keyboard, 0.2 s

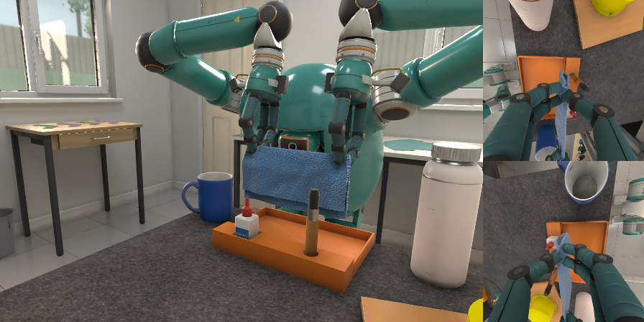R 28 95 593, -13 98 -18, 55 22 80, 0, tips 0 -11 144, 12 6 146, -12 4 146. L 161 92 500, -13 97 -19, -56 -23 -80, 0, tips 0 6 145, 12 -10 146, -12 -8 146. Base. Camera 273, 0 20 98, 100 -1 0

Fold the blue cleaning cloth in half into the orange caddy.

R> a1 f15 s5 k2 j1 L> a2 f17 s5 k2 e1 j2
